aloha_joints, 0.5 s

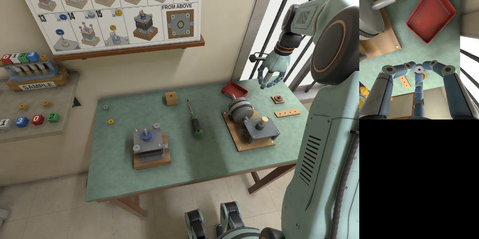R joints 28 28 74 6 68 19, 501 -258 96, 0 0 -100, 67 -74 0, 17, tips 0 -16 146, 15 9 146, -15 8 146. Torso joints 150. Base. Camera 55 195 571, 57 -12 -81, -20 -98 0
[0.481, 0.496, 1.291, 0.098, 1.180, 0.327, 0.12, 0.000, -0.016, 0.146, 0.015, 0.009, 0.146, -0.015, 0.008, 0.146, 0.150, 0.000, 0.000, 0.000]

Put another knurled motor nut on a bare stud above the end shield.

[0.269, 0.238, 1.581, 0.062, 1.135, 0.276, 0.02, 0.000, -0.014, 0.145, 0.012, 0.007, 0.145, -0.012, 0.007, 0.145, 0.150, 0.000, 0.000, 0.000]
